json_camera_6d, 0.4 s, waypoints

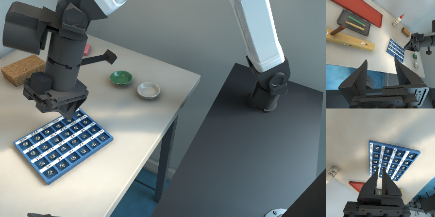R -206 10 582, -39 77 51, 75 58 -31, 11. L -157 162 298, -57 -2 82, 27 -95 16, 75. Camera 488, 8 -71 -70
{"right": {"position": [-0.206, 0.010, 0.582], "rotation": [0.536, -0.259, 0.803, 0.750, 0.583, -0.313], "gripper": 0.011}, "left": {"position": [-0.157, 0.162, 0.298], "rotation": [-0.771, -0.318, -0.551, 0.274, -0.948, 0.164], "gripper": 0.075}}

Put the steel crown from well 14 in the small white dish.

{"right": {"position": [-0.199, 0.028, 0.600], "rotation": [0.633, -0.231, 0.739, 0.698, 0.583, -0.416], "gripper": 0.011}, "left": {"position": [-0.157, 0.162, 0.298], "rotation": [-0.771, -0.318, -0.551, 0.274, -0.948, 0.164], "gripper": 0.075}}
